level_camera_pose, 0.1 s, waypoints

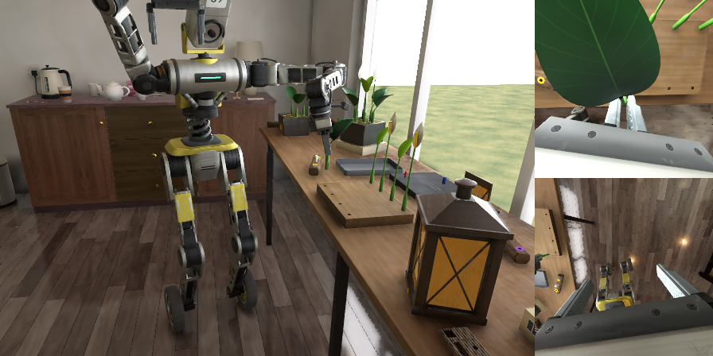R -231 12 1039, 0 100 0, -90 0 -44, 110. L 205 357 1206, 23 97 -2, -6 -1 -100, 11. Base. Camera 1315, 0 35 94, 100 -1 0
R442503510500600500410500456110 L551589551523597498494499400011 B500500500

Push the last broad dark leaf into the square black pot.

L549587569523597501502500400000
